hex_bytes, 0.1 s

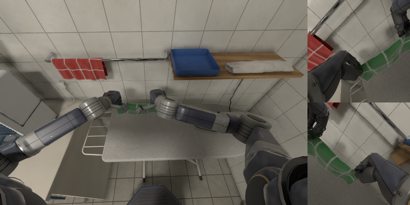R 0 520 432, -6 96 29, -20 -29 93, 0, tips 14 42 123, 23 51 126, 3 49 125, -12 52 120, -27 48 109. L -188 520 418, 2 97 24, -7 24 -97, 0, tips 17 -43 123, 19 -56 126, 4 -50 124, -12 -44 120, -27 -53 109. Base. Camera 1583, 0 77 64, 100 0 0

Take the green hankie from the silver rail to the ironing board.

7FB7FB837800800800FED8008008008008008008008008008008008008008008007FC7FC83A800800800FFF800800800800800800800800800800800800800800800800800800
